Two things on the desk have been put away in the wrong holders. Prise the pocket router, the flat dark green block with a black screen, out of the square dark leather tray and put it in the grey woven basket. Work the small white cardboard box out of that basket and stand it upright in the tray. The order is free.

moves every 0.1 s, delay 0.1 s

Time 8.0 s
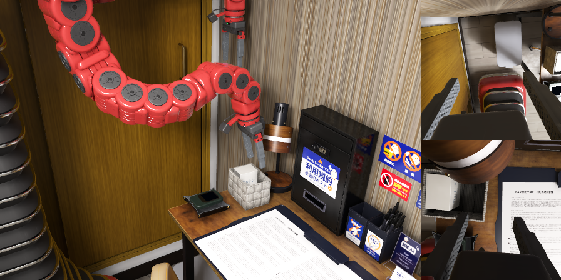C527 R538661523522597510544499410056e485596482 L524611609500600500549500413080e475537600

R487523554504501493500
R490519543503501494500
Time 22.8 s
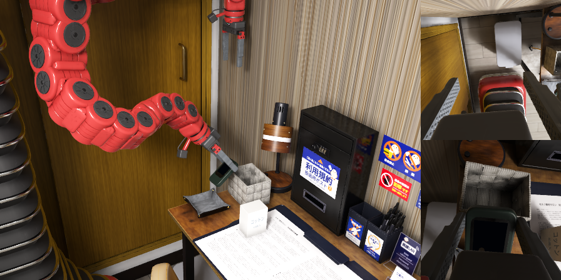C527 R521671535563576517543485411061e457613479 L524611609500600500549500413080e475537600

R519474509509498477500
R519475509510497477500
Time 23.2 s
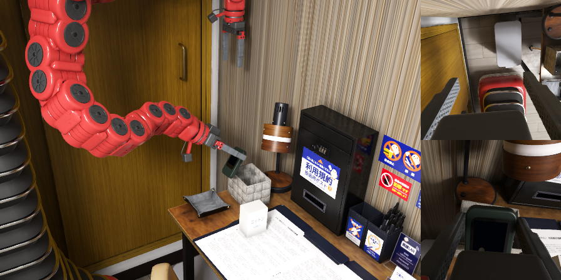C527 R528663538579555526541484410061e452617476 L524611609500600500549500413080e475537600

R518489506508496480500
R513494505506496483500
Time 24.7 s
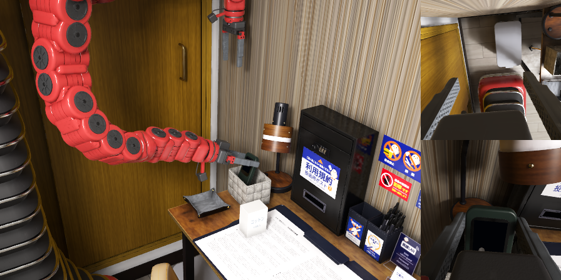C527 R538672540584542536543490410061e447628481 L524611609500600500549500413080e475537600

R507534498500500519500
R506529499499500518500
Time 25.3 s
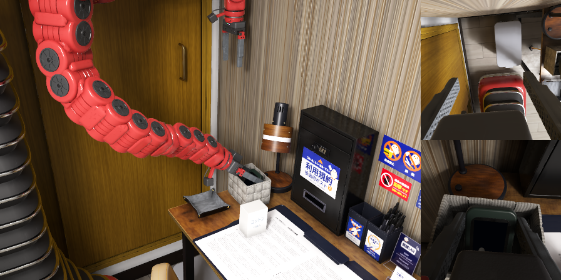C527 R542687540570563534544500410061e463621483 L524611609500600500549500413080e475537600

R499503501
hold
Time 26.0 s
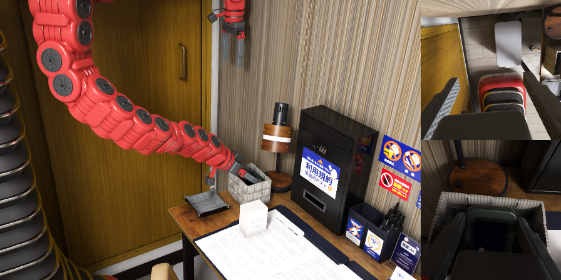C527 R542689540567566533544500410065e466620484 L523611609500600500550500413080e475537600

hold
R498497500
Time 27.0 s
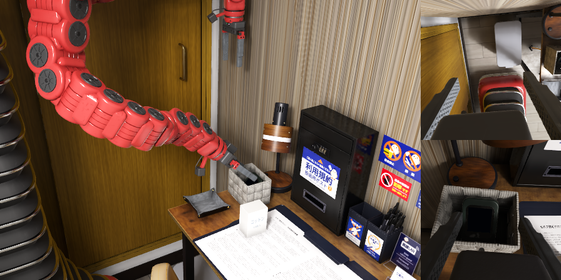C527 R534676530564570531543500410070e465609472 L523611609500600500550500413080e475537600

R494486437492501518500e497478471
R495487437492501519500e498487476
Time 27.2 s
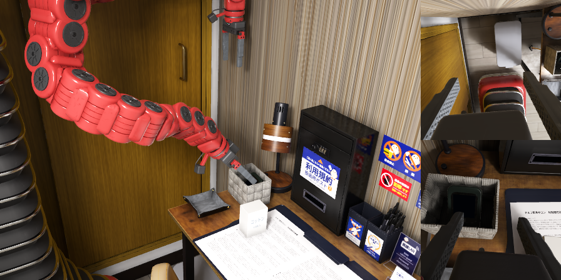C527 R533674520557577526543499410067e466603466 L524611609500600500549500413080e475537600

R495488439492500519500e502492481
R495490443492499518500e505497486
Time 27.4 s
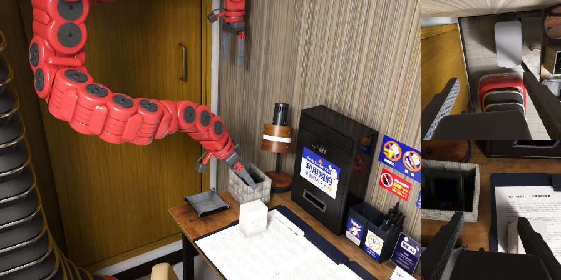C527 R532672509549585522542499409067e465600462 L523611609500600500549500413080e475537600

R495492453493498516500e507501492
R497493464495499513500e509503497
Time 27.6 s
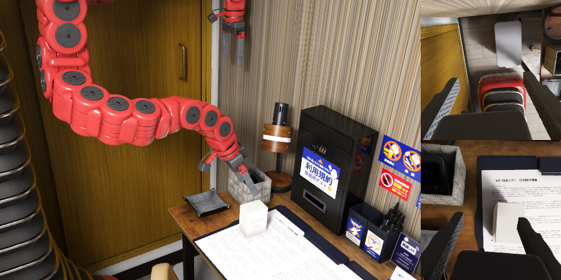C527 R532670500540590518542500409067e465599459 L523611609500600500550500413080e475537600

R497495478e508503500
R499496489498500504500e506501501
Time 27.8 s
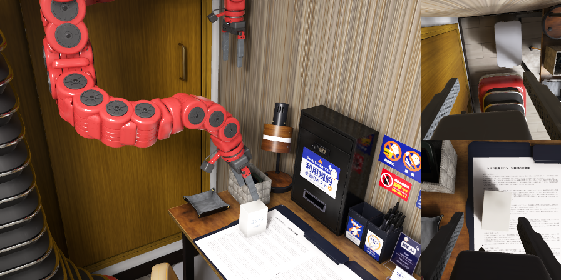C527 R531670494533593516543500410067e466599457 L524611609500600500549500413080e475537600

hold
hold
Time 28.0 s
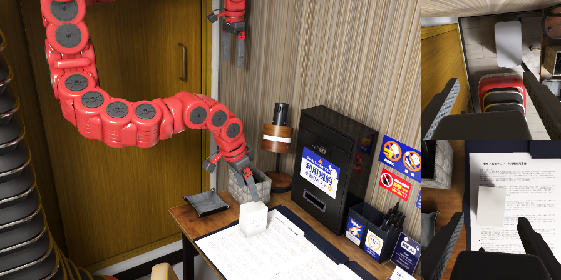C527 R531669492531594515543500410067e467599457 L524611609500600500549500413080e475537600

hold
hold
R503511502e502513509
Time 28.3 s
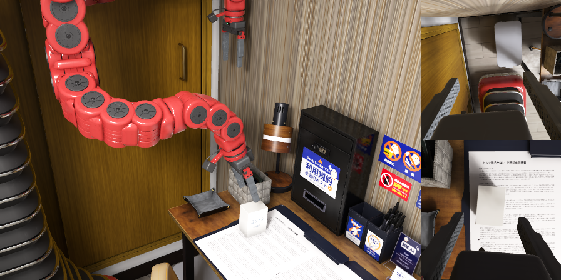C527 R531669492531594515543500410067e467599457 L524611609500600500549500413080e475537600

R507523504e503522516
R511535506500499500500
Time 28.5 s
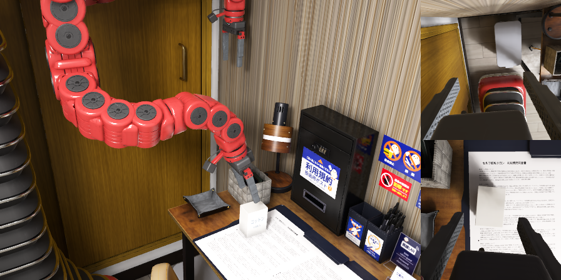C527 R532671493531594515543500410067e467600458 L524611609500600500549500413080e475537600

R512540506
R510536506
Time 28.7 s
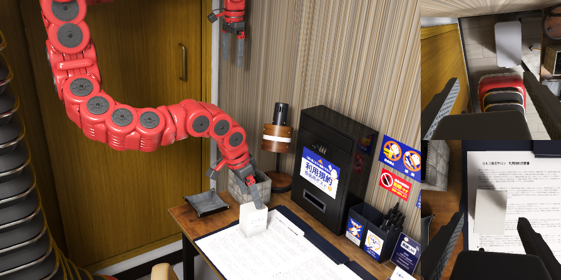C527 R534677494531594515544501410067e468605461 L524611609500600500550500413080e475537600

R507529503
R504517502
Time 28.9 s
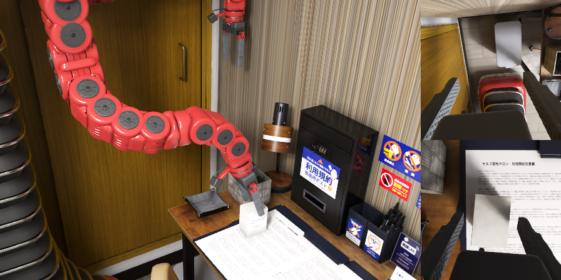C527 R536684495530594516544501410067e469608465 L524611609500600500549500413080e475537600

hold
hold
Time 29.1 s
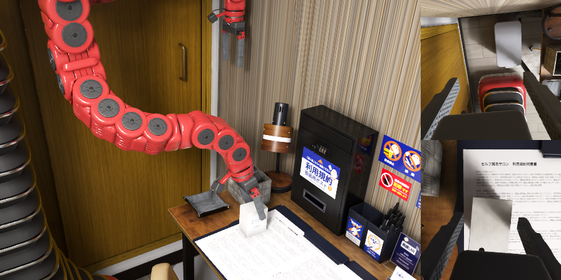C527 R537687495530594515544500410067e470610467 L524611609500600500549500413080e475537600

R499499499500500499497
hold
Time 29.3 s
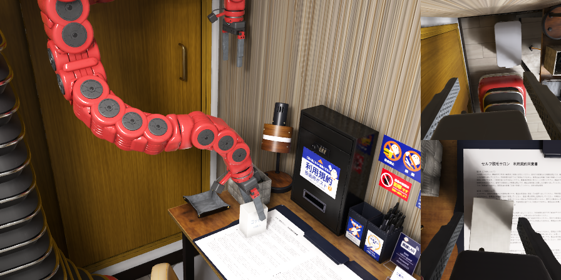C527 R537687495531594515544500410067e470611467 L524611609500600500550500413080e475537600

hold
R499499500500500500497
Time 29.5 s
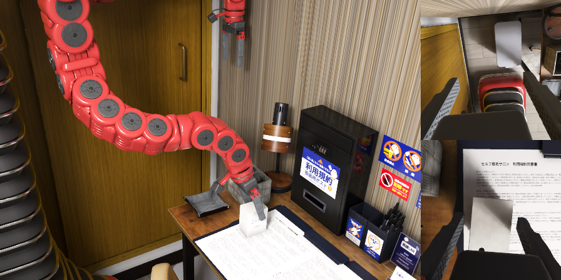C527 R537687495531594515544500410064e470611467 L524611609500600500550500413080e475537600

hold
R499499500500500500497
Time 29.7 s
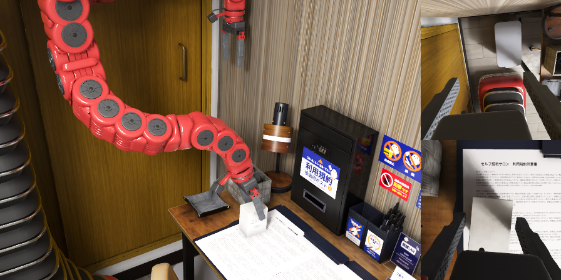C527 R537687495531594515544500410063e470611467 L524611609500600500550500413080e475537600

hold
R499498500500500500497
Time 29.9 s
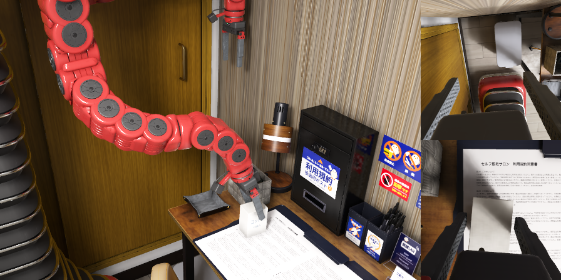C527 R537687495531594515544500410060e470611467 L524611609500600500549500413080e475537600

hold
R499498500500500500497
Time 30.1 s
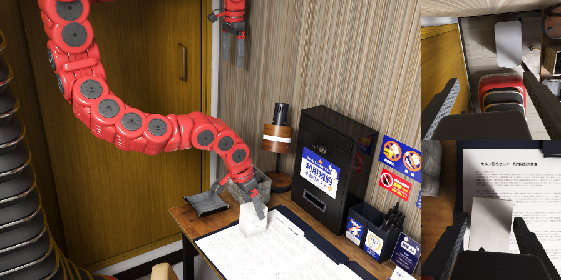C527 R537687495531594515544500410057e470611467 L524611609500600500549500413080e475537600

R499499500
R499499500500500500497
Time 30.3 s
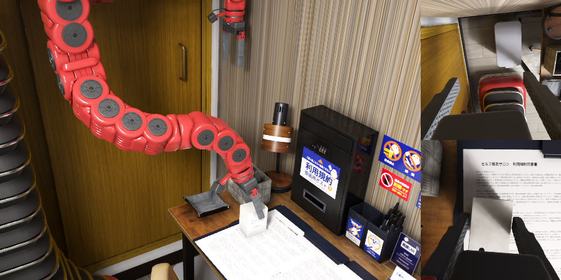C527 R537687495531594515544500410054e470611467 L524611609500600500549500413080e475537600

hold
R499499500500500500497
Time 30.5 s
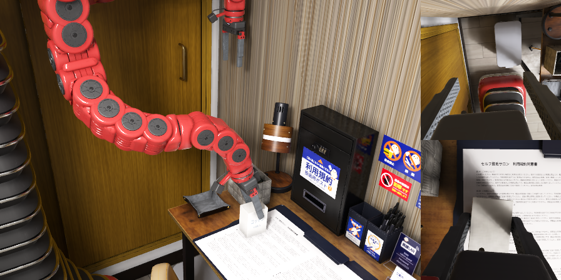C527 R537687495531594515544500410051e470611467 L524611609500600500549500413080e475537600

hold
R499499500500500500497
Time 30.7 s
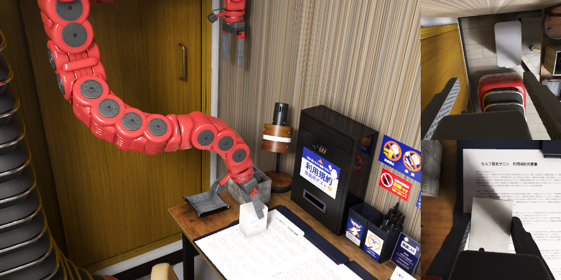C527 R537687495531594515544500410048e470611467 L524611609500600500549500413080e475537600

hold
R499499500500500500497
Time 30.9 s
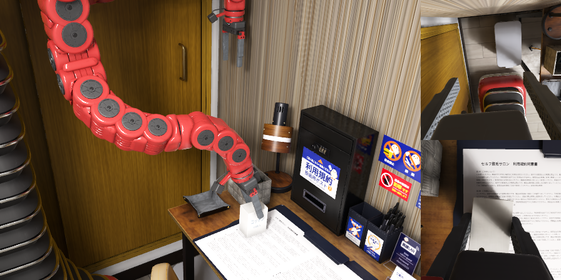C527 R537687495531594515544500410045e470611467 L524611609500600500549500413080e475537600

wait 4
R498486500
R496474503
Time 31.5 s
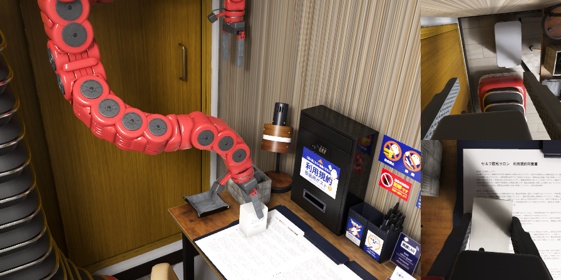C527 R537687495530594515544500410045e470611467 L524611609500600500549500413080e475537600

R483467513
R469469526
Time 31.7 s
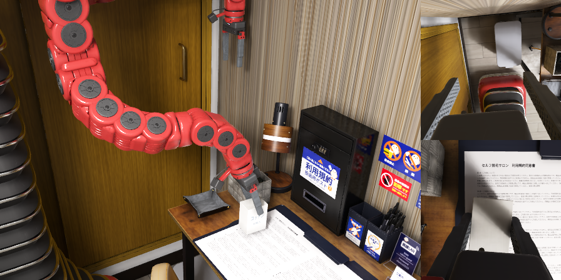C527 R536682495531594515544500410045e470609466 L524611609500600500549500413080e475537600

R456476537
R449482544501500501500
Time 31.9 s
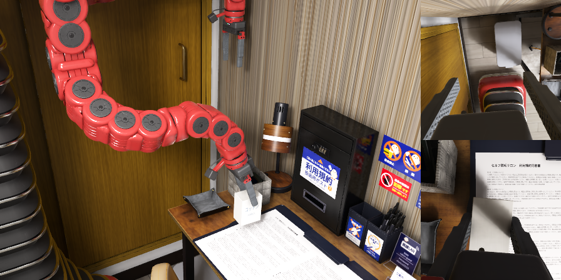C527 R531678500531594515544500410045e468607465 L524611609500600500550500413080e475537600

R446490546e476504511
R446497546e476508515
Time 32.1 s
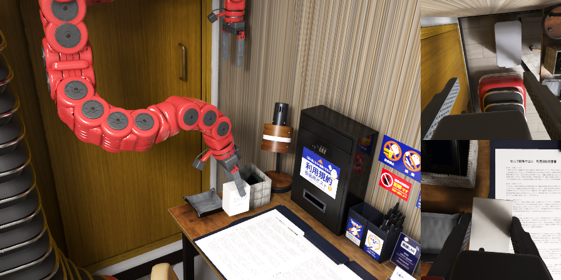C527 R522675507531594515544500410045e463607465 L523611609500600500550500413080e475537600

R448507543500500500500e477512518
R452515539e478516520
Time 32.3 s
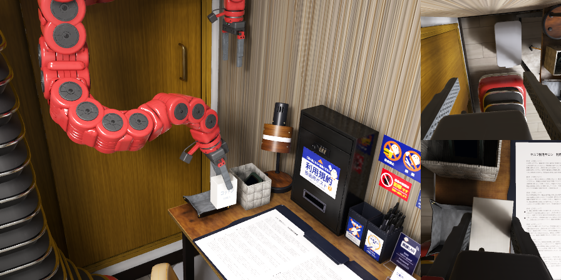C527 R514675515531594515544500410045e459608467 L523611609500600500550500413080e475537600

R466523527e484516515
R480528514e490515510
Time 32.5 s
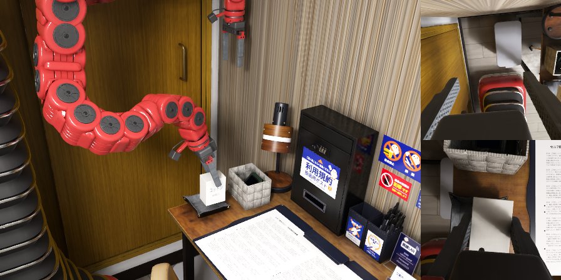C527 R506678521531594515544500410045e455611471 L523611609500600500549500413080e475537600

R493527505e497512505
R498521501
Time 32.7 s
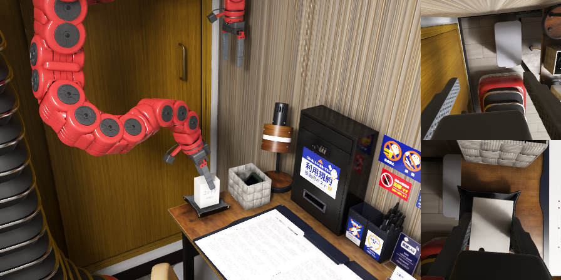C527 R503683523531594515544500410045e453613472 L523611609500600500549500413080e475537600

R499512499
hold
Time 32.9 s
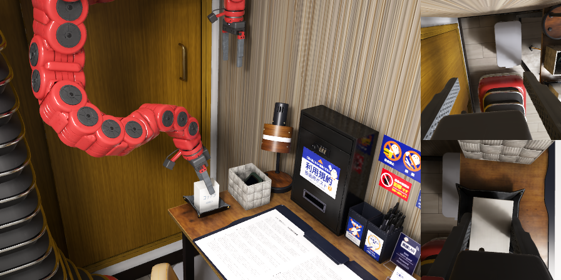C527 R503687523530594515544500410045e452615473 L524611609500600500549500413080e475537600

hold
hold
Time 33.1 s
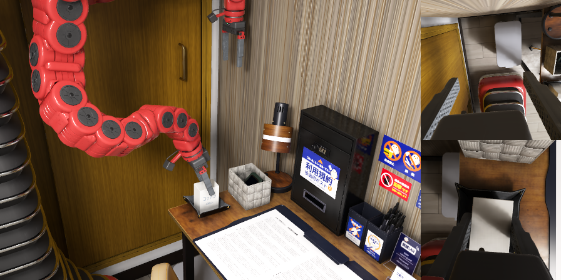C527 R503687523531594515544500410045e452616473 L523611609500600500549500413080e475537600

R499500500500500500500
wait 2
R499500500500500500525
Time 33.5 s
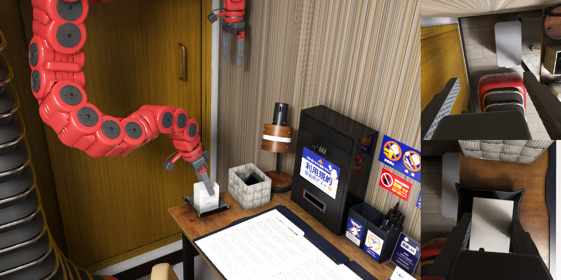C527 R503687523531594515544500410045e452616473 L523611609500600500549500413080e475537600

hold
hold
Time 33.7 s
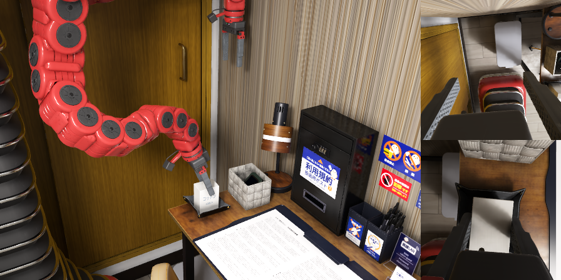C527 R503687523531594515544500410046e452616473 L523611609500600500550500413080e475537600

hold
hold
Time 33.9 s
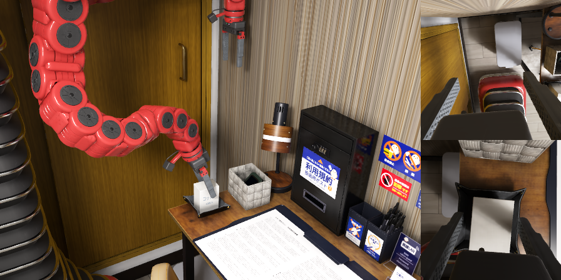C527 R503688523531594515544500410070e452616473 L524611609500600500549500413080e475537600

hold
R498494500
R496486499
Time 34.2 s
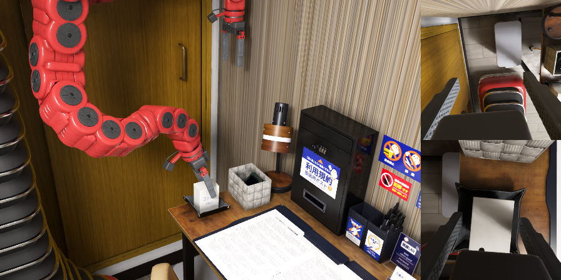C527 R503687523531594515544500410070e452616473 L523611609500600500550500413080e475537600

R494475497
R491467496
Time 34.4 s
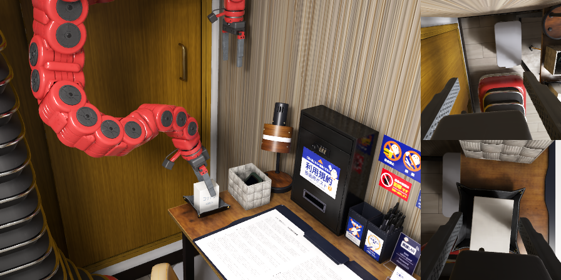C527 R502685523531594515544500410070e452615473 L524611609500600500550500413080e475537600

R489463494
R488460495
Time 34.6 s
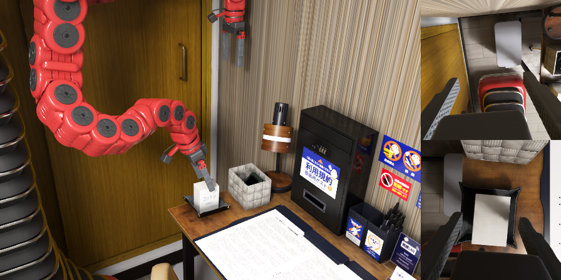C527 R501679522531594515544500410070e451613471 L524611609500600500549500413080e475537600

R488463493
R489467495
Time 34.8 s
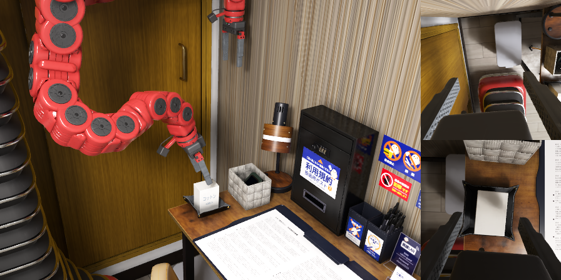C527 R499673521531594515544500410070e450611470 L523611609500600500550500413080e475537600

R492477495
hold
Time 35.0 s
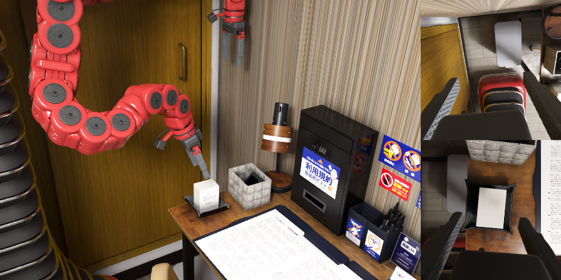C527 R497667521531594515544500410070e448609470 L523611609500600500550500413080e475537600

hold
hold
